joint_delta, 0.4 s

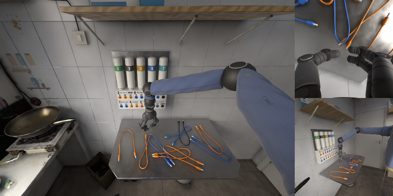R joints 99 11 -112 92 -68 7 48, 774 78 114, 3 2 -100, -54 84 0, 20, tips 0 -22 158, 15 21 160, -15 20 160. Torso joints 713. Base. Head 7 31. Camera 148 8 773, 85 11 -52, 13 -99 0

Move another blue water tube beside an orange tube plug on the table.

R515510470493511533331499t500500500i500499500m500500500 B500500500 E500500
